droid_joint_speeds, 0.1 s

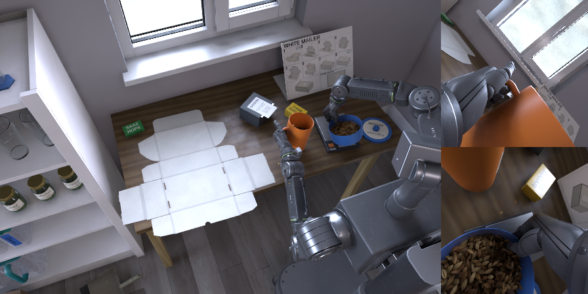R joints 106 27 -123 72 113 -70 14, 557 -178 74, -56 -23 -80, 73 32 -60, 0, tips 14 34 104, 17 45 106, 3 42 104, -10 38 102, -24 40 92. L joints 7 -6 -16 105 -24 -16 109, 593 35 132, 68 -72 12, -72 -69 -7, 0, tips 45 -84 65, 19 -38 47, 4 -37 44, -10 -35 40, -24 -36 47. Torso joints 603. Base. Camera -175 559 1261, 55 -16 -82, -33 -94 -3

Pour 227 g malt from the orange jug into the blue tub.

[-0.12, 0.06, 0.05, -0.28, 0.03, 0.49, -0.20, 1.00, 0.000, 0.000, 0.000, 0.000, 0.000, 0.000, 0.000, 0.000, 0.000, 0.000, 0.000, 0.000, 0.000, 0.000, 0.000, -0.01, 0.00, 0.00, -0.01, 0.00, 0.02, 0.00, 1.00, 0.000, 0.000, 0.000, 0.000, 0.000, 0.000, 0.000, 0.000, 0.000, 0.000, 0.000, 0.000, 0.000, 0.000, 0.000, 0.005, 0.000, 0.000, 0.00]
